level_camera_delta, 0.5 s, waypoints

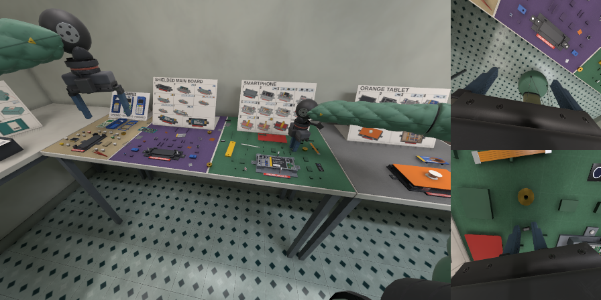R 354 472 625, 0 100 0, 12 0 -99, 23. L -386 209 464, 0 100 0, 98 0 17, 110. Base. Camera 487, 0 62 79, 100 0 0

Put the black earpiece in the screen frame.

R500502500500500500497 L500500500500500500500 B500500500
